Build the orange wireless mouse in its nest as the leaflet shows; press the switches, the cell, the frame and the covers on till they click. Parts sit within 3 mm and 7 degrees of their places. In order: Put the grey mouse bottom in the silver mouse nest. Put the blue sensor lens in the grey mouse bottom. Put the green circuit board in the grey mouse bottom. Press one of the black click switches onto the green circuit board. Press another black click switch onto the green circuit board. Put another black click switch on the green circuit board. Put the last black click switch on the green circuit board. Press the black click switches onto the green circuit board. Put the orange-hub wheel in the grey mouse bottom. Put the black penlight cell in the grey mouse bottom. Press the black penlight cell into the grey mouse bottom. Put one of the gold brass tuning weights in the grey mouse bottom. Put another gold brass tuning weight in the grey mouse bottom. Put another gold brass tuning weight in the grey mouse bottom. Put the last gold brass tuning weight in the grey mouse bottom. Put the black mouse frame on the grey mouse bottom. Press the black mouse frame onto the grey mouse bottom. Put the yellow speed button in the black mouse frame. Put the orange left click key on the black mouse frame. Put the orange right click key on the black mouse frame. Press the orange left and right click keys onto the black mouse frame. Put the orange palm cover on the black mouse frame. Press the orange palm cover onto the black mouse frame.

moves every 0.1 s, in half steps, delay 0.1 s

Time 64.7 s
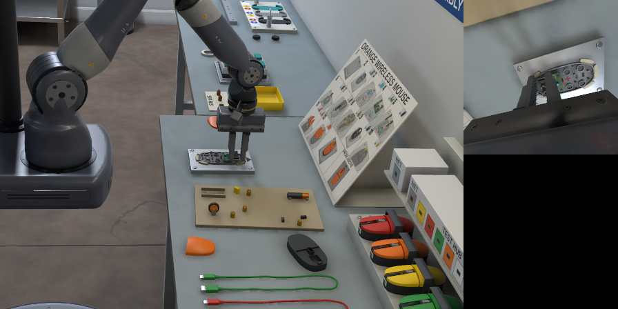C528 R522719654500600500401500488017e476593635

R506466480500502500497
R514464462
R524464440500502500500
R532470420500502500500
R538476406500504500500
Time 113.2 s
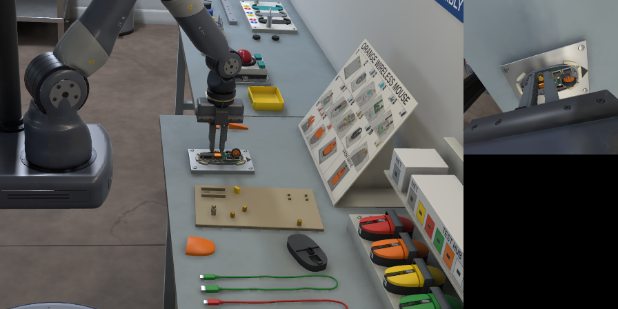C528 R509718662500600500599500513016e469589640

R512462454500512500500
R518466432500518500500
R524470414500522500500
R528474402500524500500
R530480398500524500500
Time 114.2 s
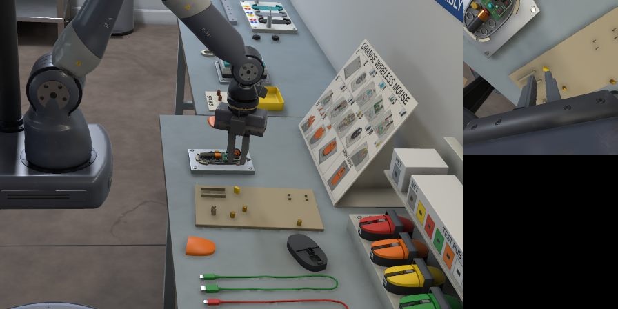C528 R521705621500600500597500476017e467584617

R522514424500518500500
R516520442498512498500
R510524466498508498500
R504522486
R500514496500502500500
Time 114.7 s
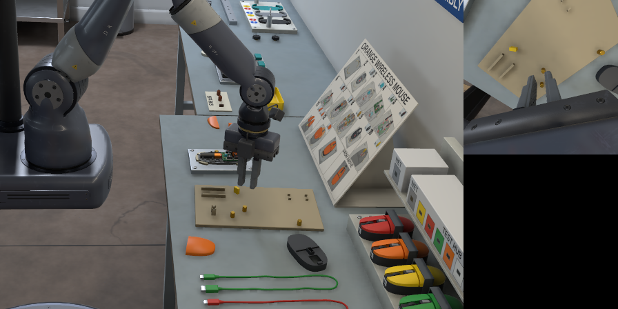C528 R527710603500600500593500462017e473587608

R498504498
hold
hold
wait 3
R498500502
hold
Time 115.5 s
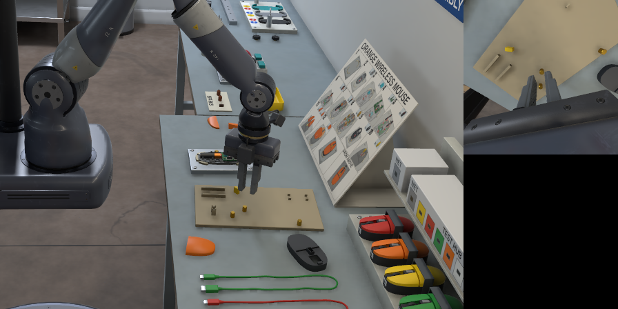C528 R527712603500600500592500461017e474588608

hold
hold
R498512494
R498526492
R498532494
R498530498
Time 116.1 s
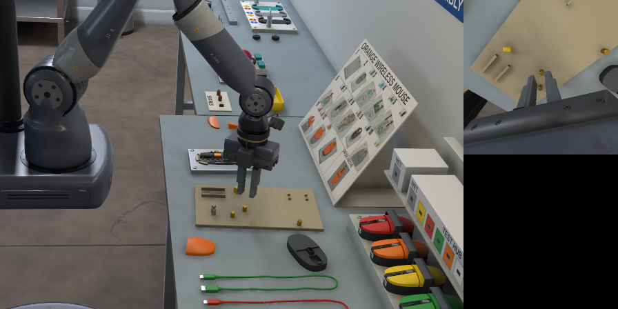C528 R527715602500600500592500461017e476590607

R498524498
R498518500
R498514500
R500510500
hold
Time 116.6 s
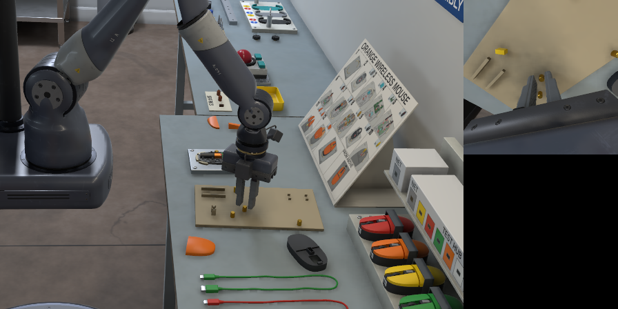C528 R527721602500600500592500461017e481593607

hold
hold
R498498500500500500483
hold
hold
hold
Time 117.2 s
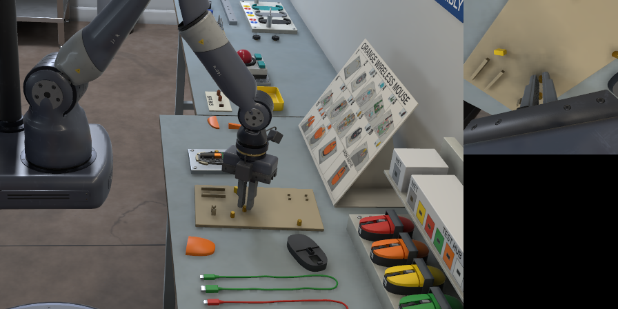C528 R527721602500600500592500461009e481593607

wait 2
R498494500
R498486500
R498474504498498500500
R494462512498496500500
R486460532498492502500
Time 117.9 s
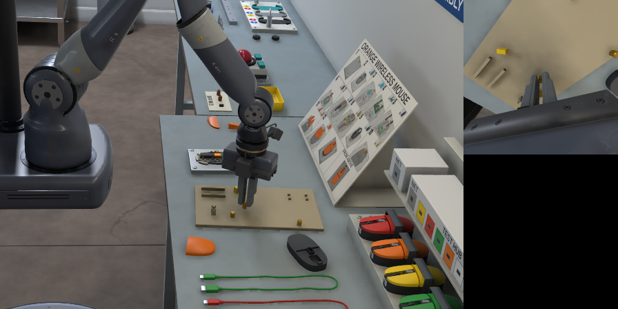C528 R527719602500600500592500462009e479592607

R476466556496486502500
R468474578494480502500
R460480592494478502500
R458486600494476502500
R458490602492474502500
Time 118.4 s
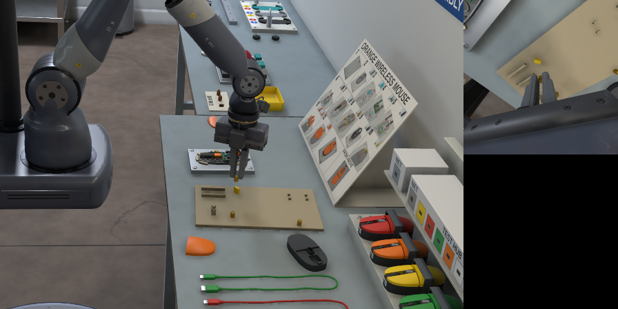C528 R520710619499600495597500475009e470585617

R458496602492472502500
R458500602492472500500
R460506598494476500500
R462512594494478500500
R468518582496480500500
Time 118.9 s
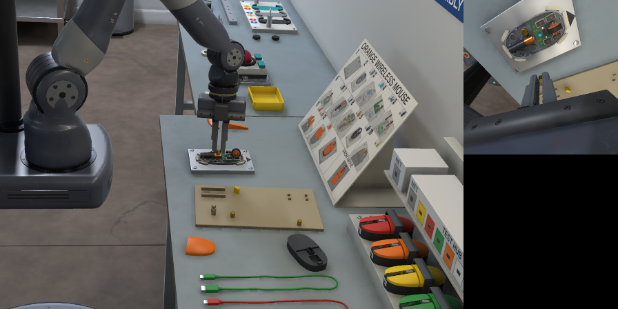C528 R508710649501599486600499502009e463585636

R474524564496484500500
R482526542498490500500
R492526520500494500500
R498520506
R498510498
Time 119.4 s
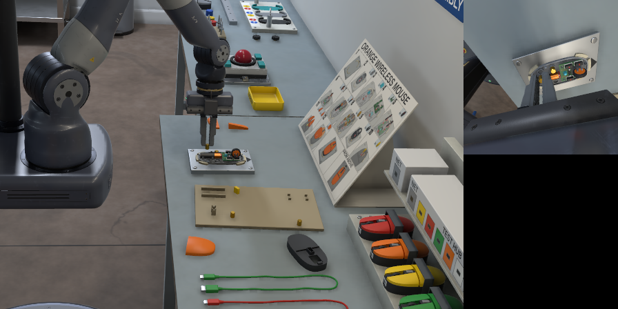C528 R503716662503599483599499513009e465588645

hold
R500498498500500500500
hold
hold
hold
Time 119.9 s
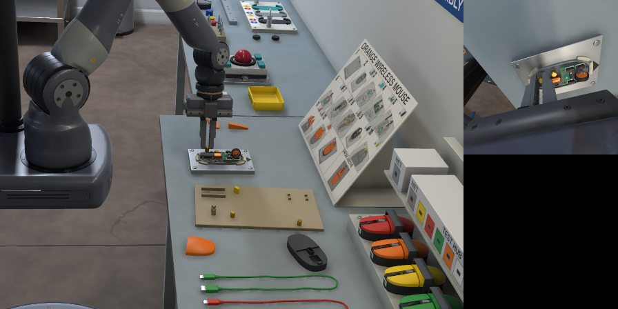C528 R503718662503599483599500513009e465589645

hold
R500498496
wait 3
R500504498
R500508500500502500500
R500508500
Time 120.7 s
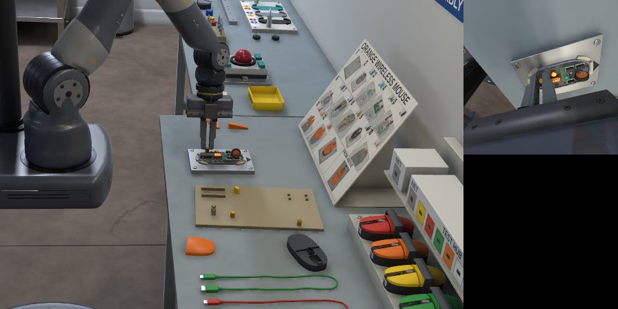C528 R503718662502599483599500513009e466589645

R498506500
R498502500
R498500502
R498500502504500500500
R500500500508500500500
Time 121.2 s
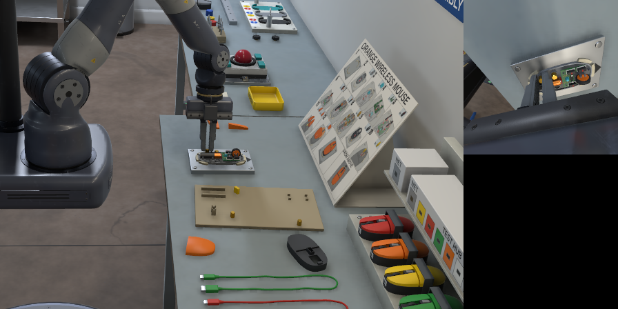C528 R503719662502599484599500512009e466590646

R500500498516500502500
R500500496520500502500
R500500496520500502500
R498500496514500502500
R498500496508500502500
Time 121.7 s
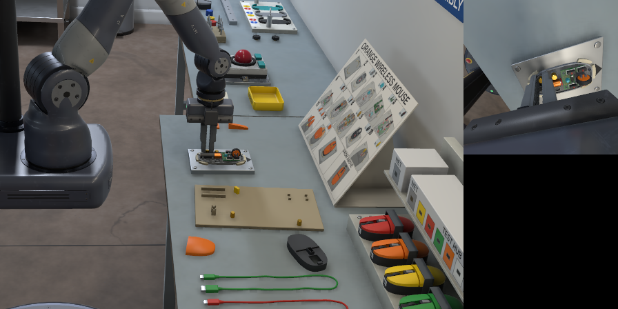C528 R503720662501600498599499512009e467589642

hold
hold
hold
R500498498500500500510
R500498498500500500505
hold
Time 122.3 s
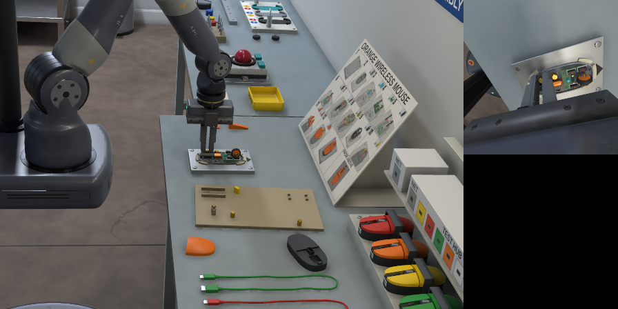C528 R503720662500600500599500512014e467588640

hold
R498494498
R498484498
R500474492500504500504
R506464480500508500500
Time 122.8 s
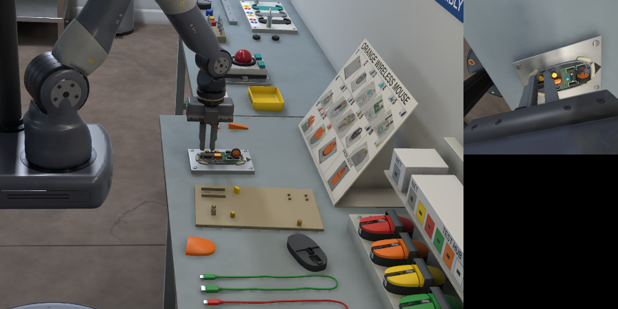C528 R503718662500600500599500512014e466588640

R512460458500514500500
R518462434500522500500
R522468412500528500500
R526474398500534500500
R528480394500536500500
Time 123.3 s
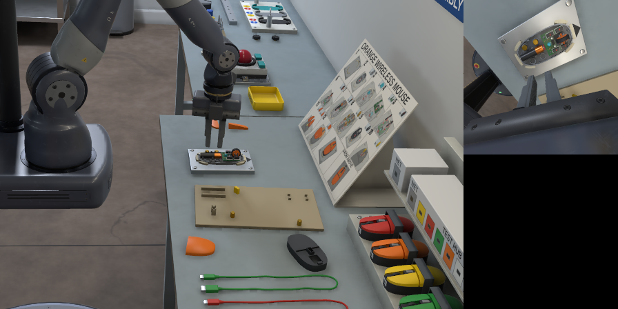C528 R508708645500600500600500492018e462582630

R528486394498536500500
R528490394498536500500
R528494394498538500500
R528500394498536500500
R528504396500532500500
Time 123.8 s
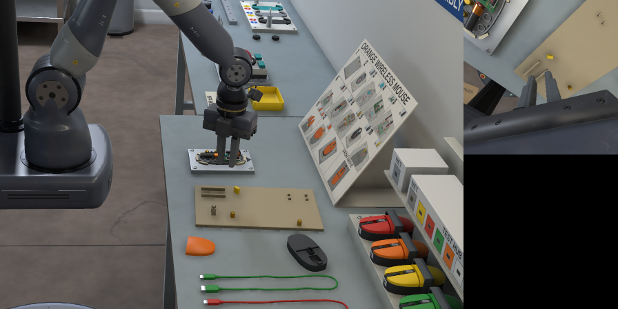C528 R516705614500600500590500456018e464582613

R526510406500530500500
R520516422498524500500
R514522446498516500500
R506526472498510500500
R502522488498506500500
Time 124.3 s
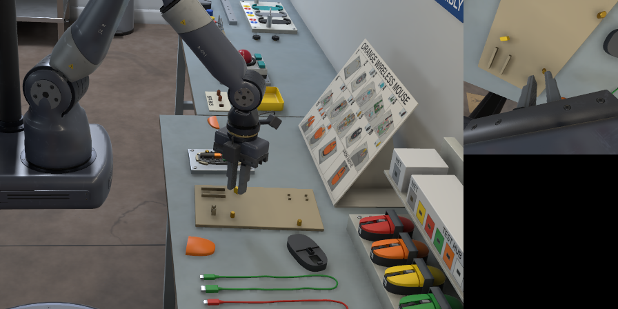C528 R521710596500600500580501439018e470586605

hold
hold
hold
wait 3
R498500502
hold
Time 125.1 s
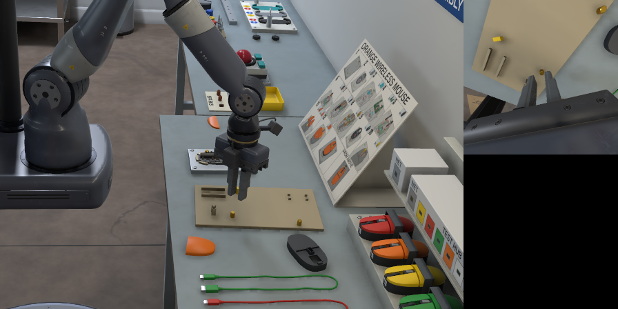C528 R521711596500600500579500439018e471587605

hold
hold
R496512494
R494526490
R494532492
R496530496
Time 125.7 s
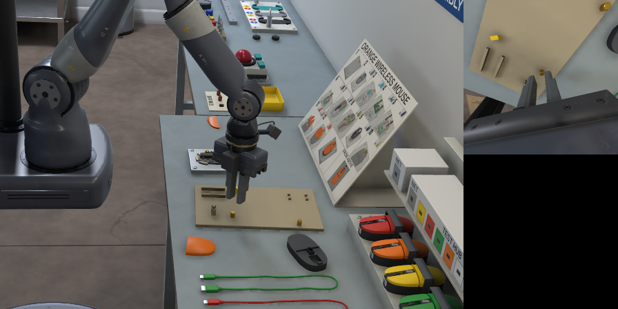C528 R520715595499600500579500439018e474589603

R498526498
R500520500
R500514500
R500508500
R498504500
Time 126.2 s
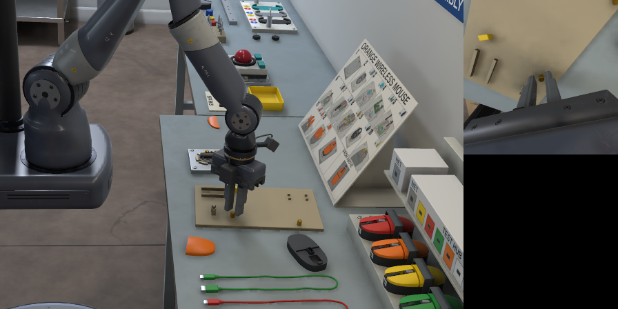C528 R520721595499600500579500439018e477591603

hold
hold
hold
R500498498500500498483
hold
hold
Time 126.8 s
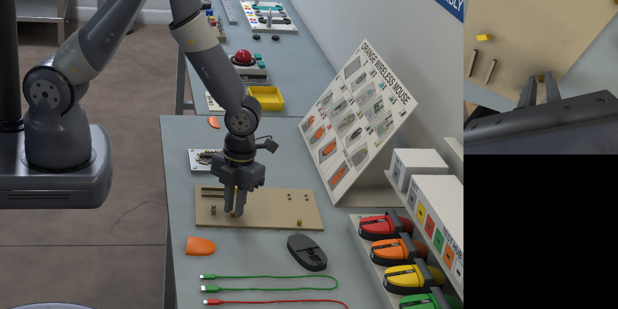C528 R520722595500600500579499439010e478591603

hold
R498494500
R498486500
R498474504500508502500
R496464510500520502500
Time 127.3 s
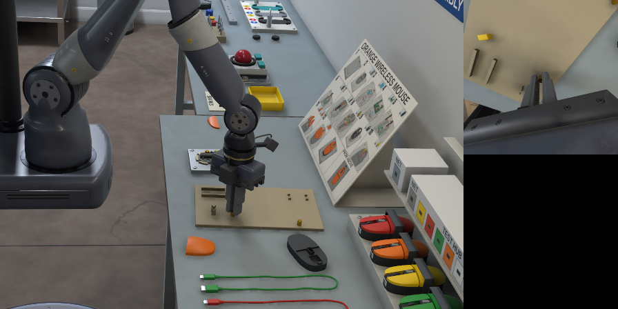C528 R520720595500600500579500438009e476590603

R492462524498534502500
R486468544498550502500
R482476558498564504500
R478480566498574506500
R478484570498580506500
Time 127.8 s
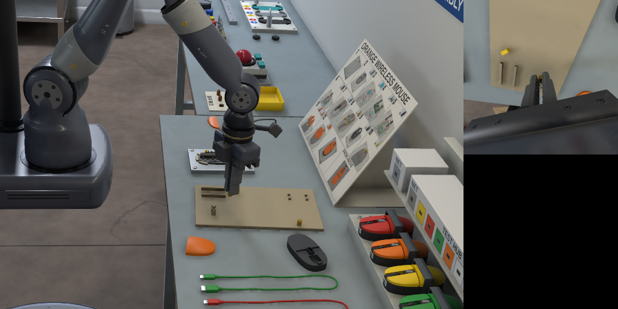C528 R517711605497600499545500411009e469585611

R478490570498582506500
R478494566500582506500
R478496566502582506500
R480498566502580504500
R480498568502580504500
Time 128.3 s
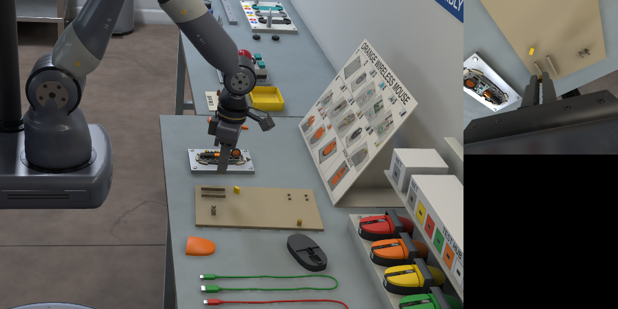C528 R512709622492600502479500402009e467584617

R480500568504582506500
R480504570504582504500
R482508570504578504500
R482510566506574502500
R484516560506568502500
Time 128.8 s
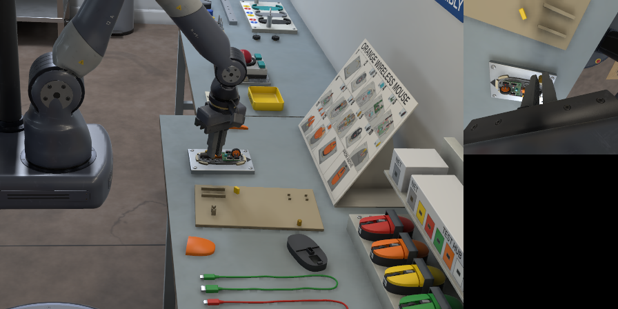C528 R507711643492599512414500449009e465583625

R486522550504556500500
R490526534504540500500
R494526516502526500500
R500518504502516500500
hold
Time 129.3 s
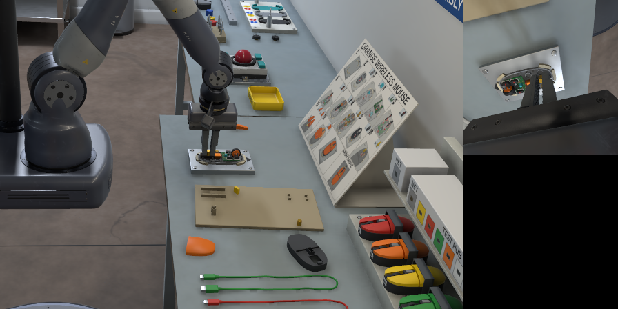C528 R504717653498599517401500486008e468585629

hold
R498498498
hold
R500502498
R500506498
R500508496
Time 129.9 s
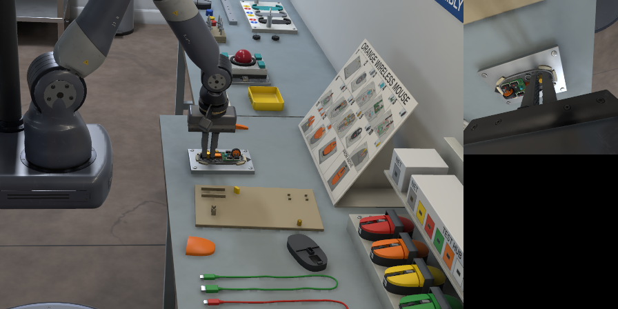C528 R504718653498598518401500488008e469586630

R500508498
R498506498
R498502496
R500500494498500500500
R500500496494500500500
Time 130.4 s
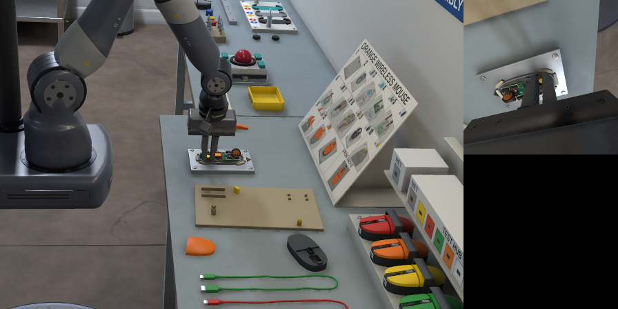C528 R504720652498598517401500488008e470587630

R498500500488500498500
R498500502482500498500
R500500502482500498500
R500500502484500498500
R498500500488500498500
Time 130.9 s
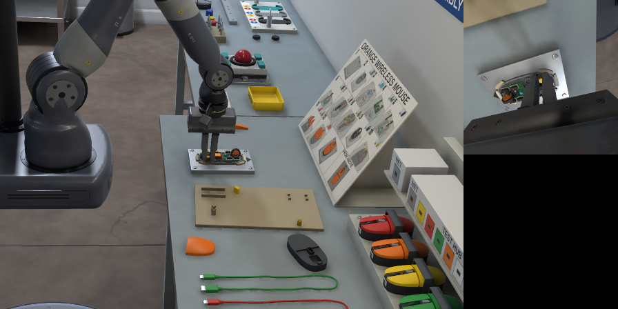C528 R504720652499600504401500489008e469587635

hold
hold
hold
hold
R500498500500500500510
R500498500500500500505
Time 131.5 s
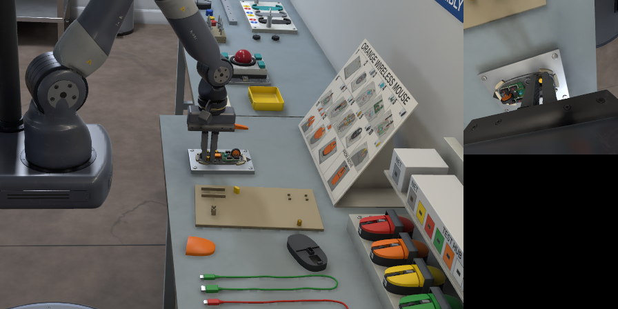C528 R504720652500600500401500489008e469588635

hold
hold
R500498498
R500490498
R500478496500500500504
R506468488500502500500
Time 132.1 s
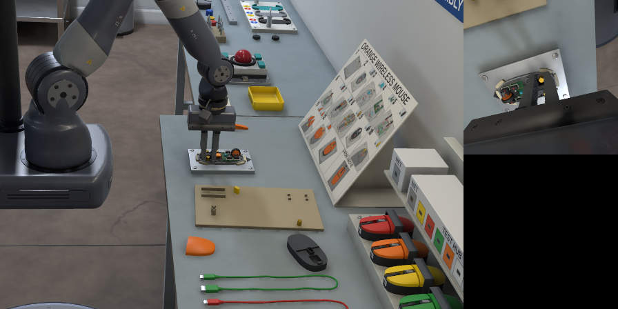C528 R504719653500600500401500489013e467586635

R518464476500506500500
R534464456500510500500
R548468438500514500500
R560474424500516500500
R568480416500518500500
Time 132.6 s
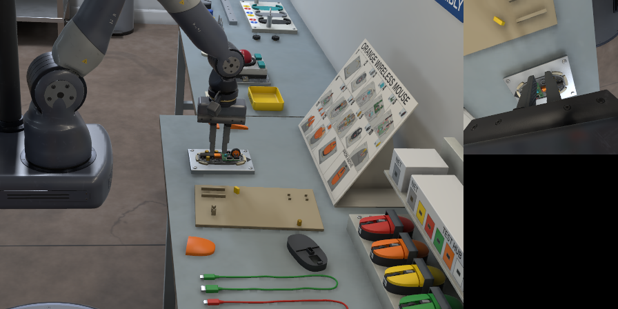C528 R511710644500600500400500496017e465584628

R572484410500522500500
R572486408498522500500
R570490408498522498500
R572492408498522498500
R572496410498522500500
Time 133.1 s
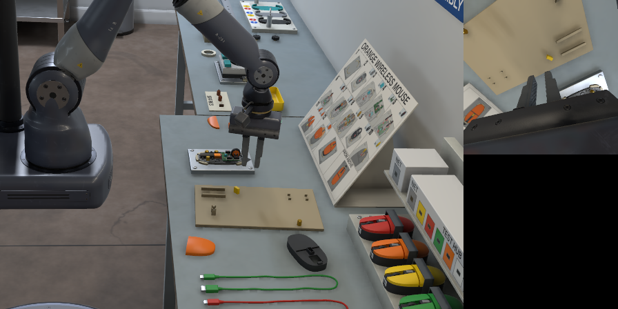C528 R532706618500600501401500517017e475588614

R570500412500520500500
R568504414500520500500
R560508422498518498500
R552514434498514498500
R540518448500510500500
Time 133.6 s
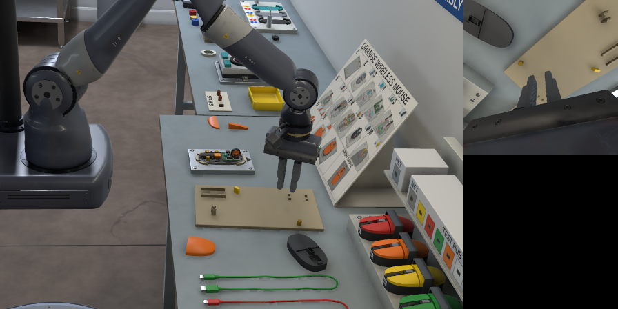C528 R551707595500600500406500535017e486599603

R524522468500506500500
R510522484498504498500
R502514496
hold
R498498500500500500500
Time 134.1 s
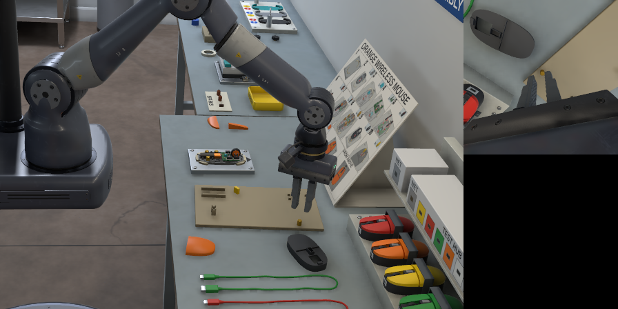C528 R556712589500600500408500539017e490603601

hold
hold
R498512506
R500524510
R500530508
R498528502
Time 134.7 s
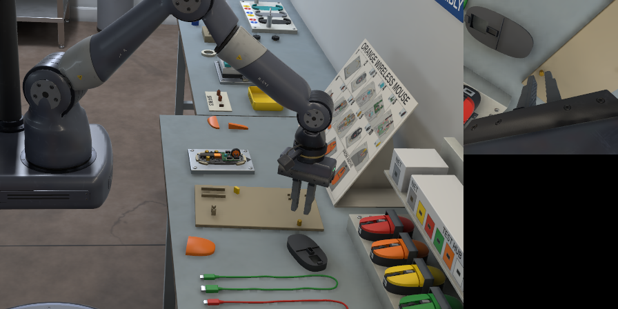C528 R556715590500600500408500539017e492605601

R498524500
R498520500
R498512500
R498508500
hold
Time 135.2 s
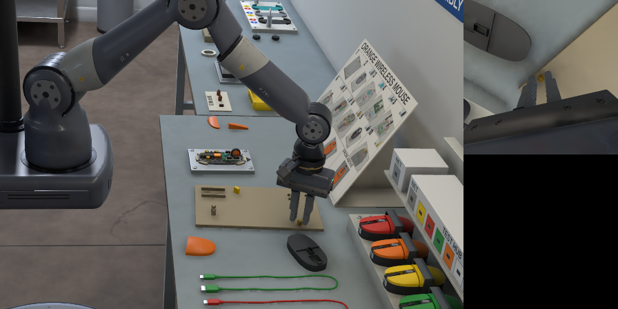C528 R556721590500600500408500539017e493608601

hold
hold
R498498500500500500483
hold
hold
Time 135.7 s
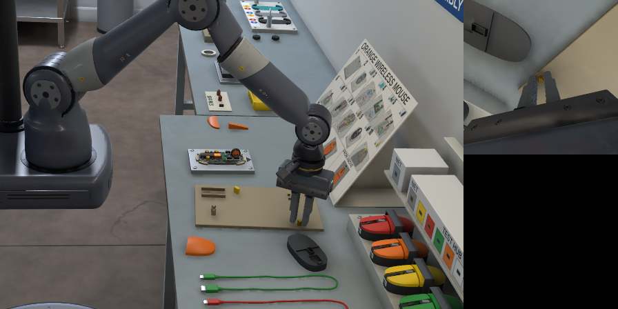C528 R556721590500600500408500539011e494608601

hold
R498494500
R498484500
R496472504
R490464512502496498500
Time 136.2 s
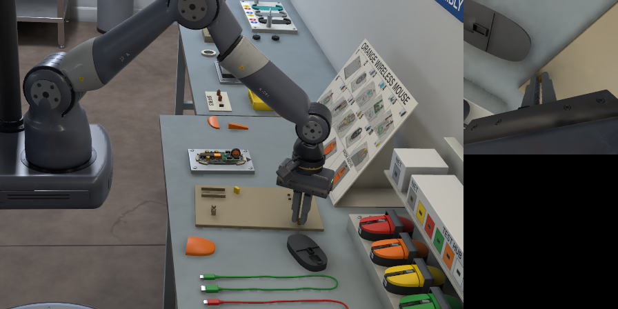C528 R556719590500600500408500539008e492606601

R476462528504492498500
R462466550504488498500
R450474570504486500500
R440480582506482500500
R436484588508480498500
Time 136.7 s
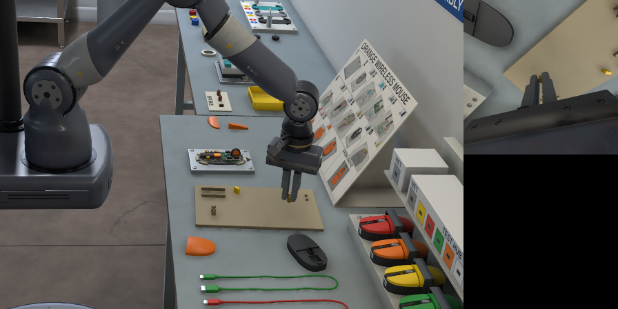C528 R547711603501600503404500529008e483595608

R432488590508478498500
R432494590508478500500
R434498588508478500500
R434500588510478500500
R432502590510478500500
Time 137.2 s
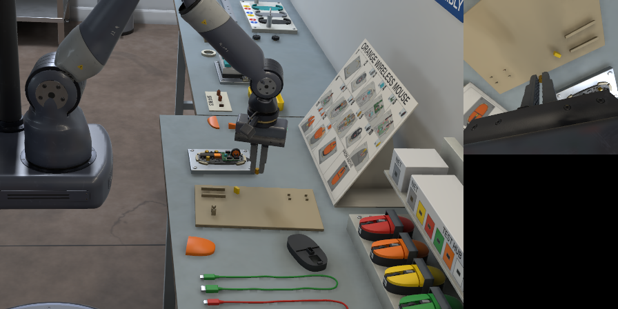C528 R529710627501600510400500509008e473587618

R436506586508480500500
R438512582506482500500
R446518572506484500500
R458522556506488500500
R470526538504490502500
